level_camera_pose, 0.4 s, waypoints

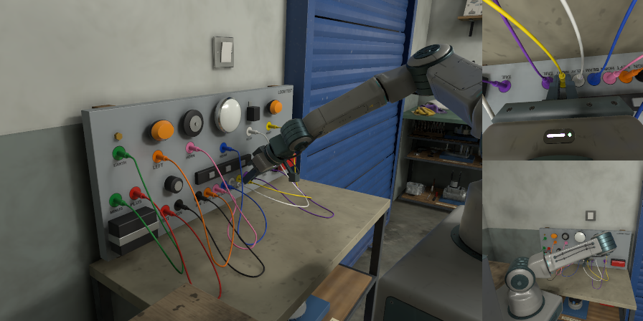R 21 359 1011, -56 71 43, -61 0 -79, 10. Base. Camera 453, 0 29 96, 100 0 0
R505590503444571543439500421010 B500500500

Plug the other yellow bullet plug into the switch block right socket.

R503590504444571543439500421000
